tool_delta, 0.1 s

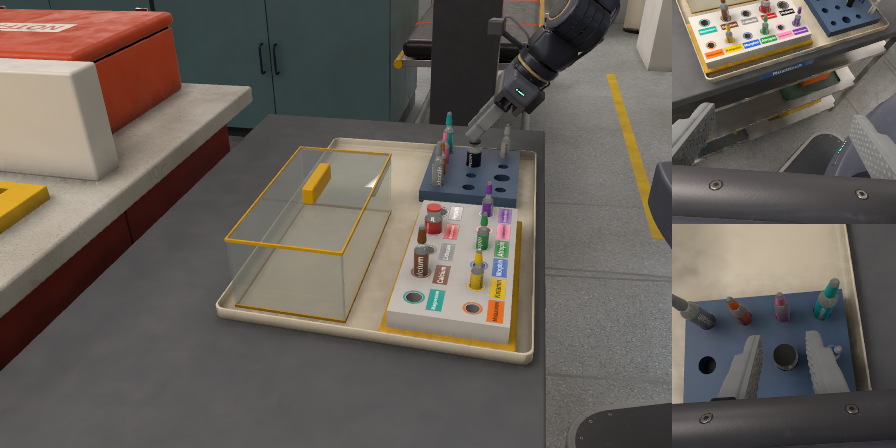R 218 396 973, -58 79 17, 28 0 96, 35. L 423 206 481, -50 66 56, 70 -7 71, 110. Camera 1287, -2 51 86, 100 4 0

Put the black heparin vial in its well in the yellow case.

R482500525500500500500 L500500500
